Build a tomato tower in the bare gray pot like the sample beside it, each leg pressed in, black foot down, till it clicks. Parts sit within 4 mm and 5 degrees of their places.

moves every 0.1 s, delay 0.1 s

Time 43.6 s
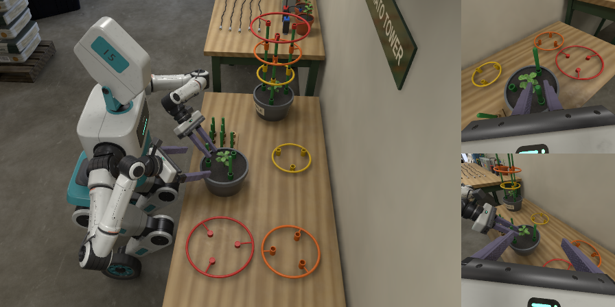C547 R472751471565552555562505422128e397769390 L482787514560569458443500418030e465765609

hold
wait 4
L499501500
hold
hold
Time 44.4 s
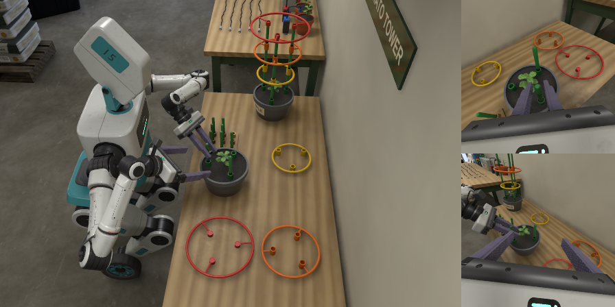C547 R472751471565552555562505422128e397769390 L482788514559569459443500418030e465765609

hold
L492489505
L485477512
L485470520500498499500e499476507
Re501501500 L491471526500496500500e496467517
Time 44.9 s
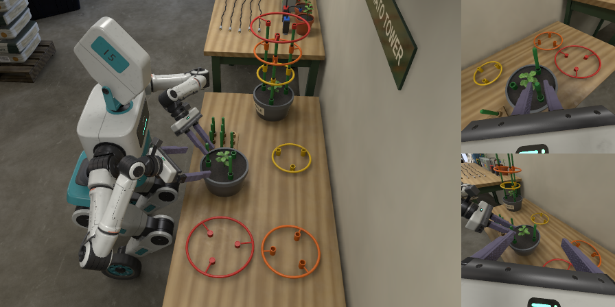C547 R472751471565552555562505422128e397769390 L478783516559569458443500418030e465762610

L507484533500492500500e490477528
L524500539501487500500
L531513541501485501500
L531522540500485501500
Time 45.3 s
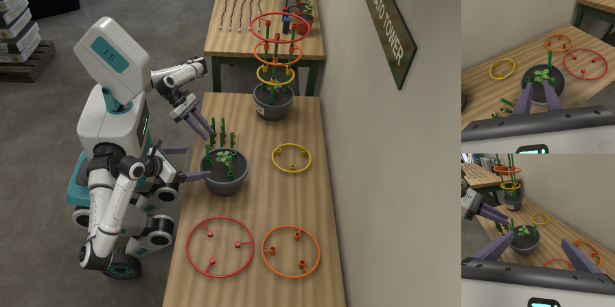C547 R472751471565552555563505422128e398769390 L481776530564568466453500412030e461754620

L530526540500486500500
L529527539500486499500
L529528537500485499500
L527528536500486500500
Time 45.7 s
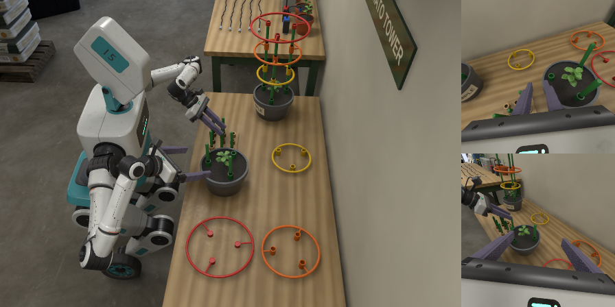C547 R472751471565552555562505422128e398769390 L494786548570569480473500404030e454762632

L522523530501489500500
L515517522501492500500
L508509511500496500500
hold
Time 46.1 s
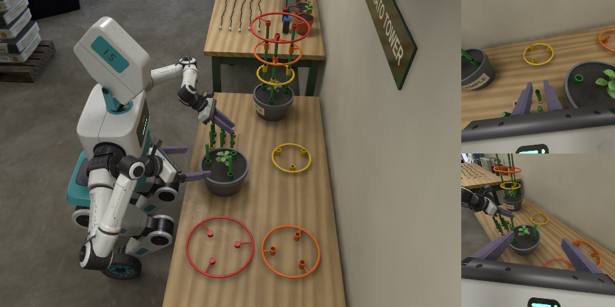C547 R472751471565552555562505422128e398769390 L503797561572569493490500401030e448767638

hold
hold
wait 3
L500500499
hold
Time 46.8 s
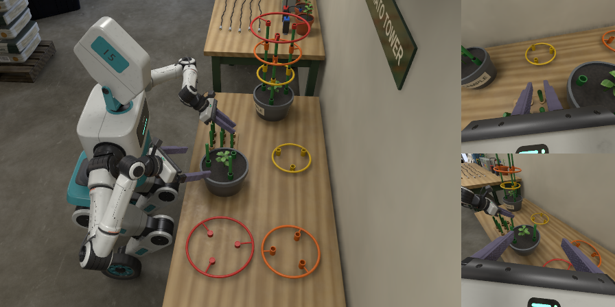C547 R472751471565552555562505422128e398769390 L504797561572569493491500400030e447767639

hold
hold
L503513500500499500500
L506526500
L506532500
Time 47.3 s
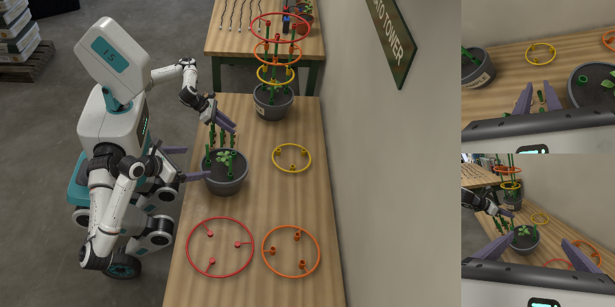C547 R472751471565552555562505422128e398769390 L505799561572569494492500400030e448768638

L506530500e495511502
L505524499
L503516499
L501508500
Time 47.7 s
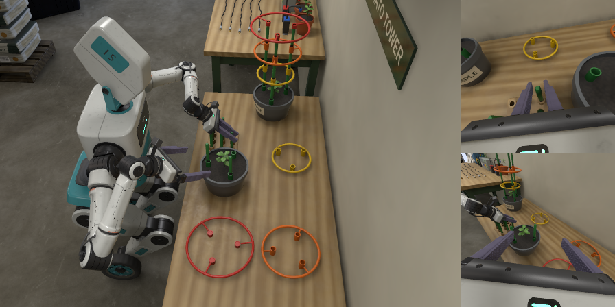C547 R472751471565552555562505422128e398769390 L507812561572569494492500400030e446774639

hold
hold
L500500500500500500470
hold
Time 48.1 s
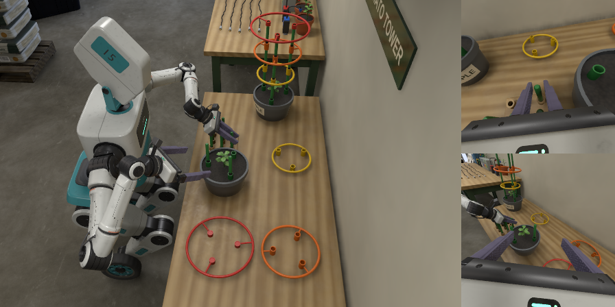C547 R472751471565552555562505422128e398769390 L508814561572569494492500400030e445775639

hold
hold
hold
hold
L500485500
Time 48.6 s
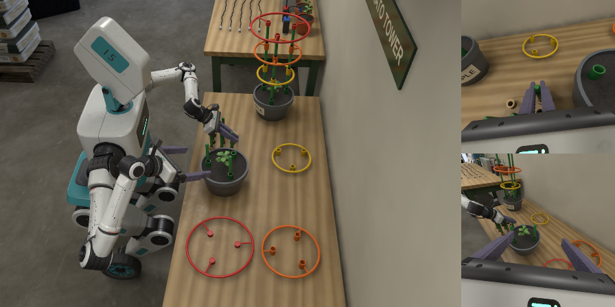C547 R472751471565552555562505422128e398769390 L508814561572569494492500400013e445775639

L500469499500501500500
L501458494500504500500
L503456488500507500500
L505458479500512500500
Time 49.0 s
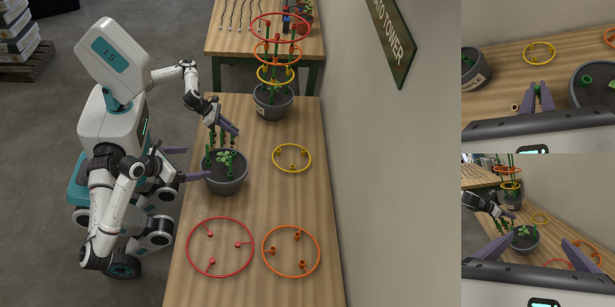C547 R472751471565552555562505422128e398769390 L508800559572569491488500401013e447770638

L507461473500516500500e508479495
L507464470500518500500
L506466470500518500500
L505472475499515499500
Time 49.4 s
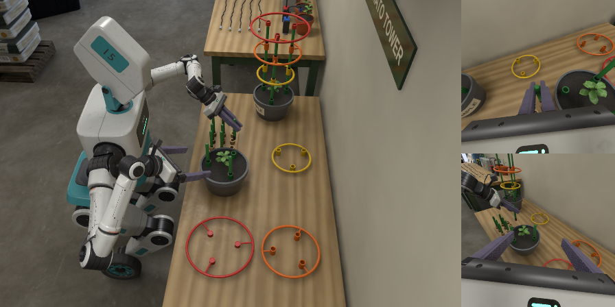C547 R472751471565552555562505422128e398769390 L511783548567569475465500406013e451761635

L504479482499512499500
L503489490
L501497497500502500500
L500500500
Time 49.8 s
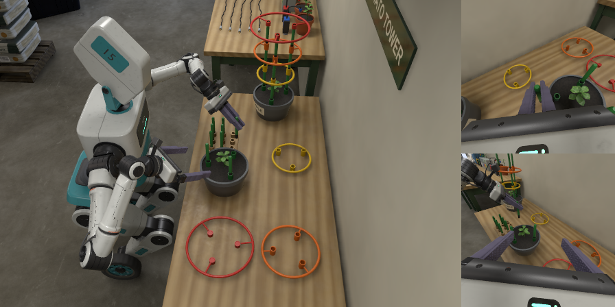C547 R472751471565552555562505422128e398769390 L512776541564569465452500412013e454758633

hold
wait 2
L500501500
L500501501
L500501501
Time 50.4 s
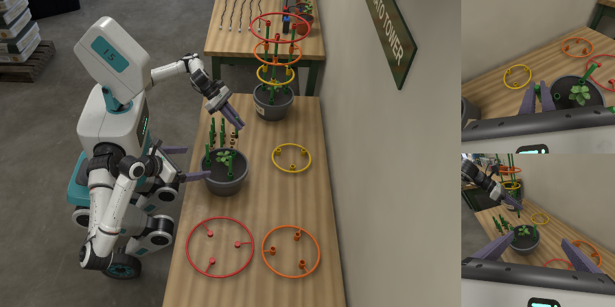C547 R472751471565552555562505422128e398769390 L512776541564569465452500412013e454758633

hold
hold
L497502486
L494504472
L493506466
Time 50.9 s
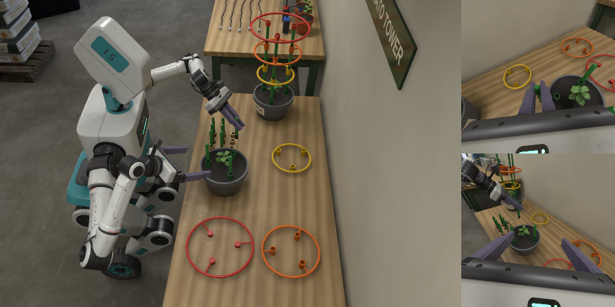C547 R472751471565552555562504422128e398769390 L512776539563569465452500413013e455758631

L493508467
L495511479
L498513492
L500512499
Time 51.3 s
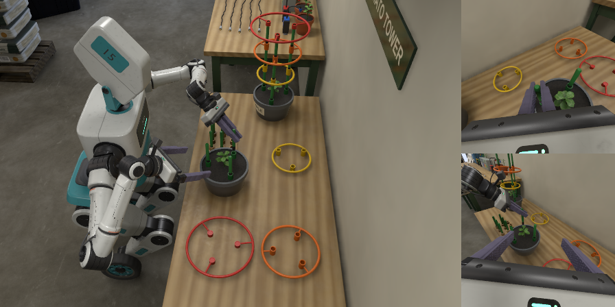C547 R472751471565552555562505422128e398769390 L509780526564569466452501412013e461759620

L500511500
L500511500
L500513500
L500513500
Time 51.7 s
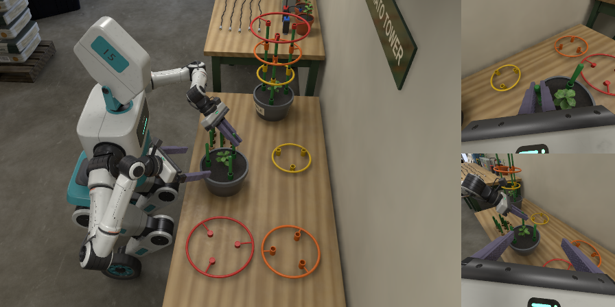C547 R472751471565552555562505422128e398769390 L509785526564569465452500412013e460762621

L500513501e498504503
L500518501e498505503
L500522501
L500522501
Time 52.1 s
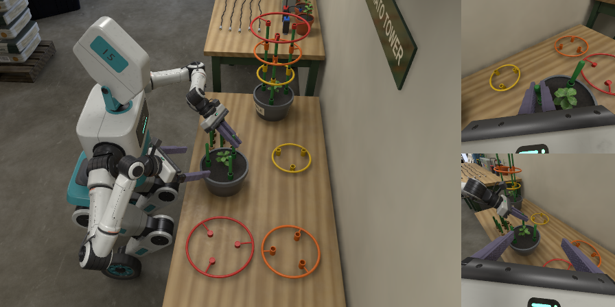C547 R471750471565552555562504422128e398769390 L509787526565567464452500412013e460763622

L500521501
L500516501
L500509501
L500503501
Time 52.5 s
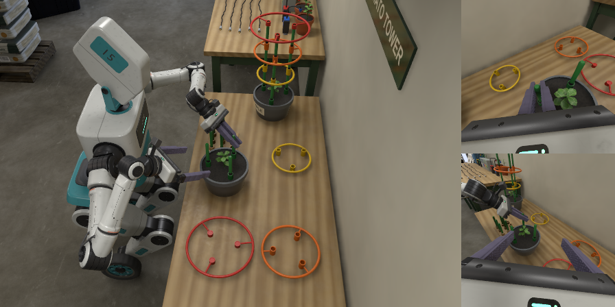C547 R471751471565552555562504422128e398769390 L509787526565567464452500412013e460763622

L499497501
L500495501
hold
hold
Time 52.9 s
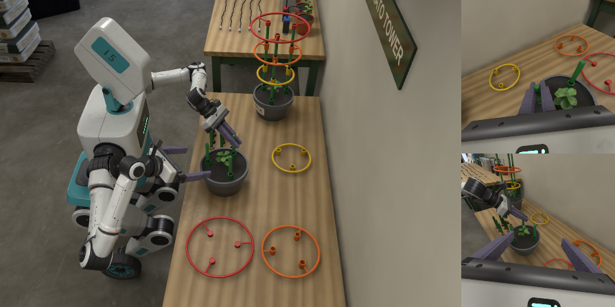C547 R472751471565552555562505422128e398769390 L509787526564569465452500413013e460762622

hold
L500497501
L500500501500500500517
hold
hold
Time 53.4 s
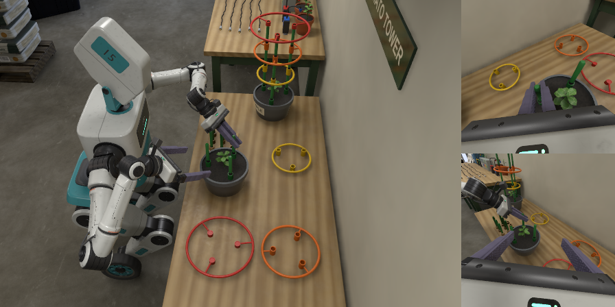C547 R472750471565552555562505422128e398769390 L509787526564568465452500413013e460762622

hold
hold
hold
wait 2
L491491504
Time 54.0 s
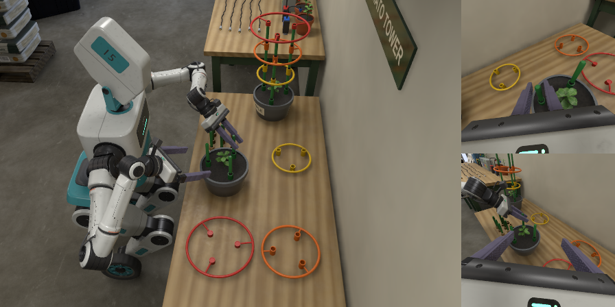C547 R472751471565552555562505422128e398769390 L509787526564569465452500412030e460762622

L483480510
L480476517500502500500
L483482524500504500500
L495501530499508500500
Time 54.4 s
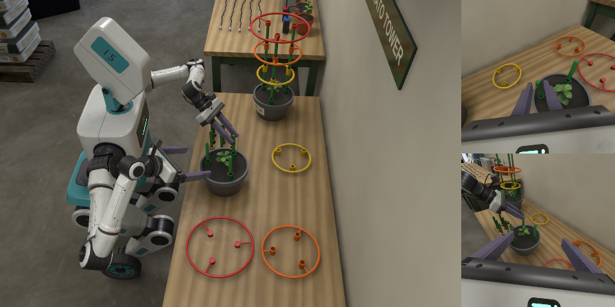C547 R472751471565552555562505422128e398769390 L503780530563568464451500413030e458759626

L509520531499512499495
L520531529499515499500
L526533524498516499500
L530533519498516499500
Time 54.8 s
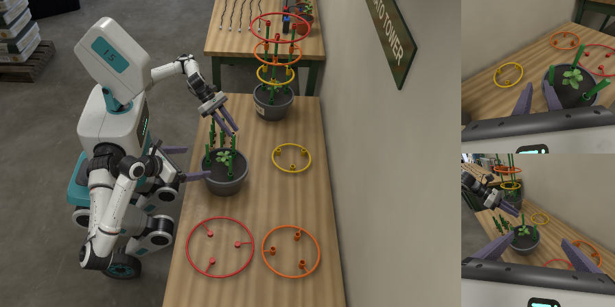C547 R472751471565552555563505422128e398769390 L505786543557567453437500422030e445765642

L533533514499515498500
L536532508499515498500
L537531504499515498500
L539529501499514498500
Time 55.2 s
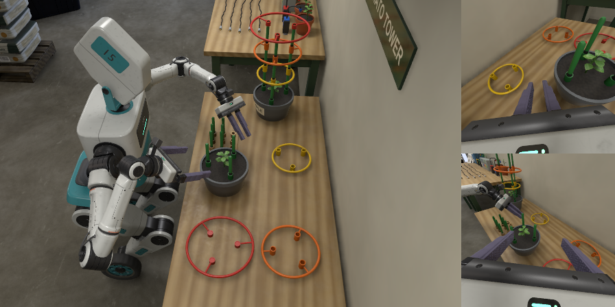C547 R472751471565552555562505422128e398769390 L520800549545565439421498439025e440772645

L540528499499514498500
L539528497500513498500
L537526496500512498500
L531521496500510499500
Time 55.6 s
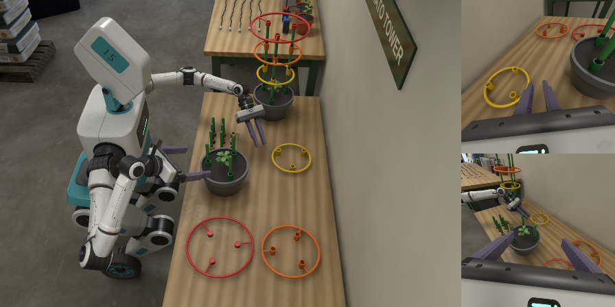C547 R472751471565552555562504422128e398769390 L537813549532563429409499457025e449779633

L523516497500508499500
L513508498
hold
L501500501
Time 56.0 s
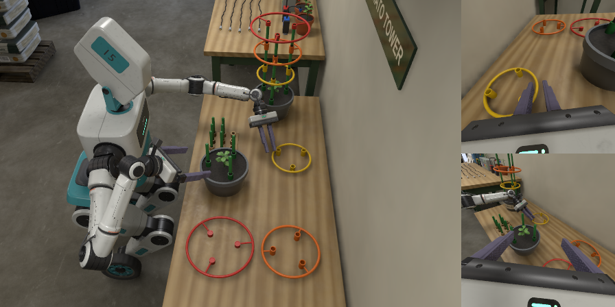C547 R472751471565552555562505422128e398769390 L547820548524562425405499469025e458779618

hold
L500502499500500500500
L504508494
L508516489
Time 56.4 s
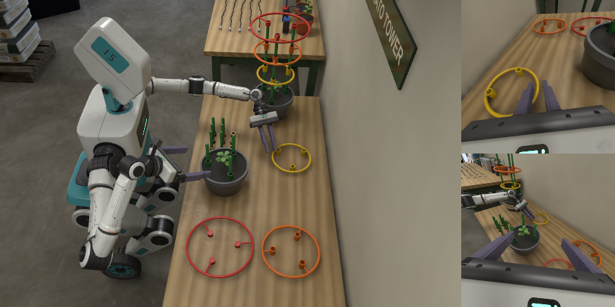C547 R472751471565552555562505422128e398769390 L547820548525562426405500468025e458779618

L508521485
L507521484
L505517487
L503512491
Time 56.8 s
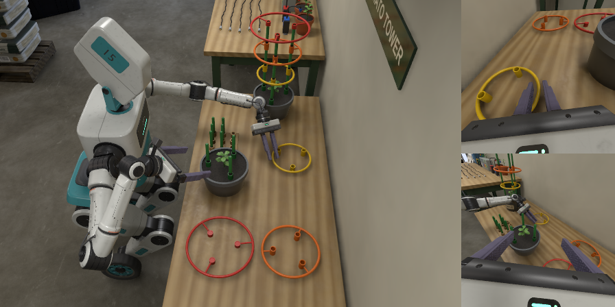C547 R472751471565552555562505422128e398769390 L550828542524562425405500469025e461781609

L502506495
L501502498
hold
L500500501500500500475
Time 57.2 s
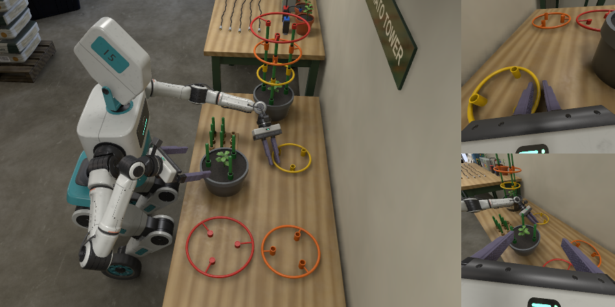C547 R472751471565552555562505422128e398769390 L551832539525562426405500469025e462782605

L500500500
hold
hold
hold
hold
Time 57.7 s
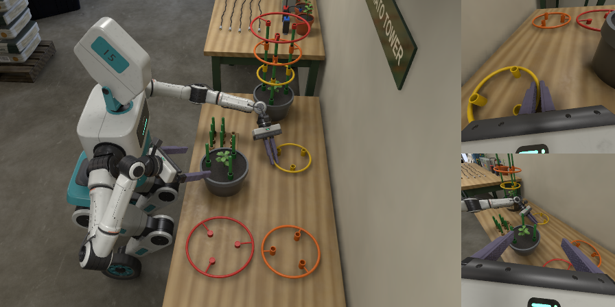C547 R472751471565552555562505422128e398769390 L551832539524562426405500469011e462782605

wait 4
L500499500
hold
hold
hold
L499484500
L496468499500499499500
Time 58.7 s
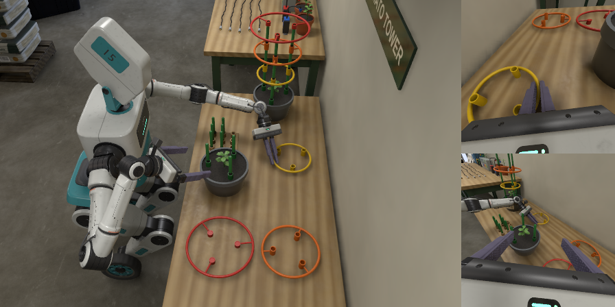C547 R472751471565552555562505422128e398769390 L551831539524562426405500469011e462782605

L489458496500497499500
L480456493500496500500
L474455491500496500500
L471454489499496500500
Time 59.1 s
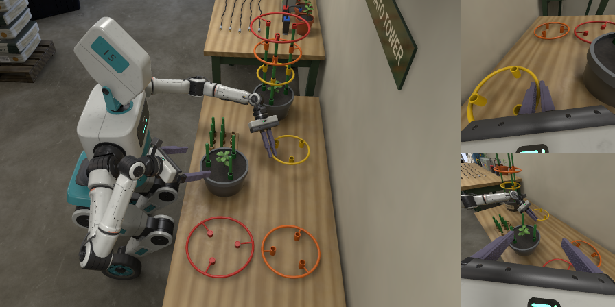C547 R472751471565552555563505422128e398769390 L547815538528562427407501464011e459778617

L470455488499495501500
L470454489499495501500
L470455489500496501500
L470456489500495500500
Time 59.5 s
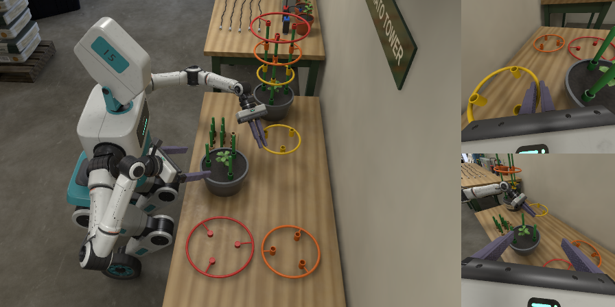C547 R472751471565552555563505422128e398769390 L534795533534562429410500457011e455771628

L470456488499495500500e497475510
L468458487499495501500
L466462484500494501500
L464466480500494500500
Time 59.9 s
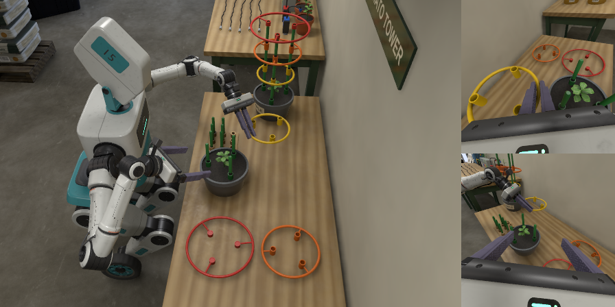C547 R472751471565552555562505422128e398769390 L521776528540562432414500450011e454760632

L461472477500494500500
L459478474500494500500
L458486471500493500500
L458492469500493501500
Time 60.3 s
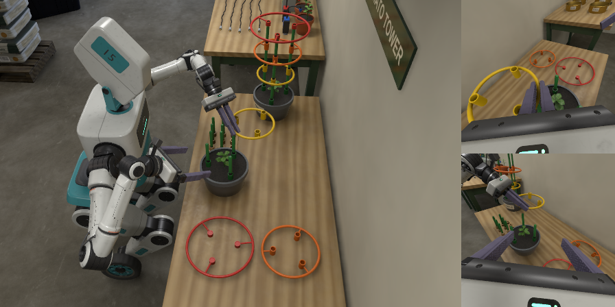C547 R472751471565552555562505422128e398769390 L504764518546562437419501441011e456750629

L459499467499494501500
L461504467499495500500
L467507472500496500500
L476507479500497501500
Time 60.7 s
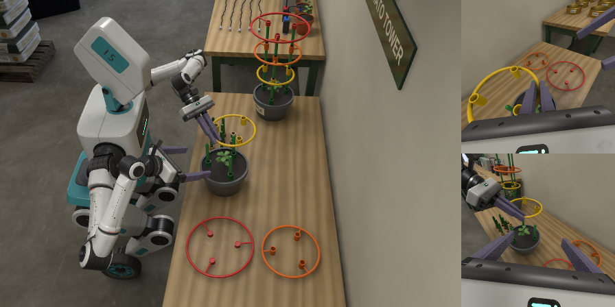C547 R472751471565552555562505422128e398769390 L486763504552562441425500434011e462743615

L488505489
L496502497
L500500500500500500500
hold
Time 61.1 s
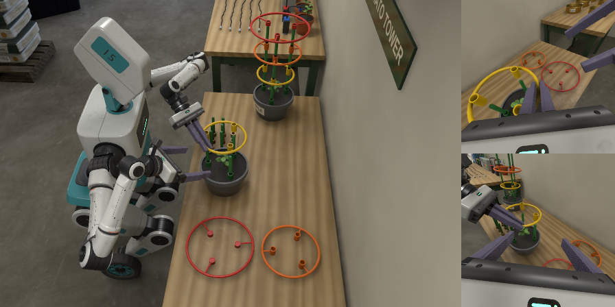C547 R472751471565552555562505422128e398769390 L479765498553562443427499432011e464740607

L500501500
L500508501500500499500
L500515501
L500516500
L499513500
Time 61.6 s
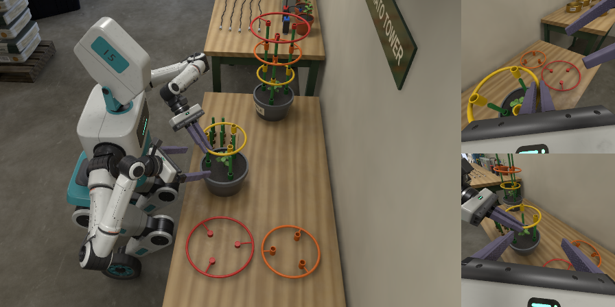C547 R472751471565552555562505422128e398769390 L479768499554562443427500431011e465742608

L500511500
L500511500
L500511500
L500509500e500502502
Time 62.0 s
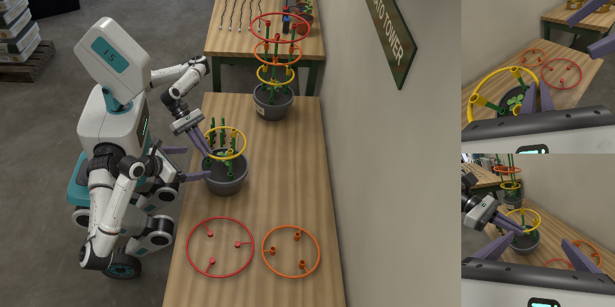C547 R472751471565552555562505422128e398769390 L479773499554562443427500431011e465746608

L500506500
hold
hold
L500501501500500500514
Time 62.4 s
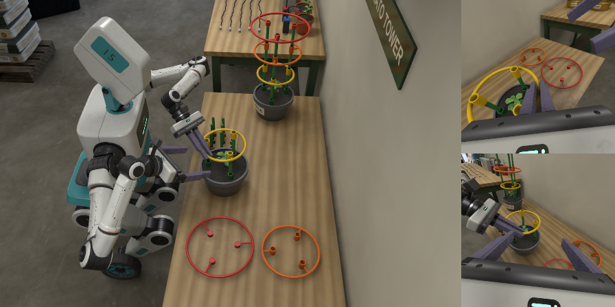C547 R472751471565552555562505422128e398769390 L479776498554562443427500432011e465746608

hold
hold
hold
hold
hold
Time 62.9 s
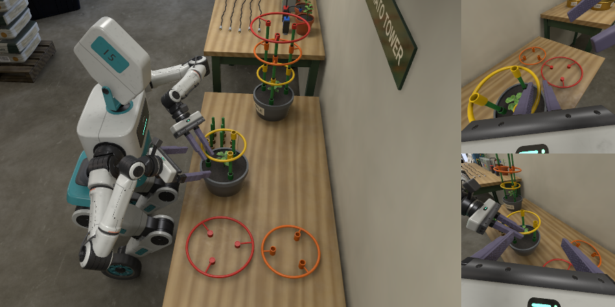C547 R472751471565552555562505422128e398769390 L479776499554562443427500432025e465746608

L494486506
L488473514
L485469523500503500500
L485472532501507501500
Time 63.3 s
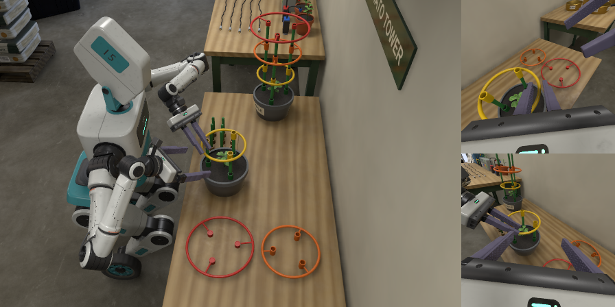C547 R472751471565552555562505422128e398769390 L476769503554562442427500432025e464743610

L487481542501512501500
L490494548502515501505
L496510550502517501500
L500521548502517501500
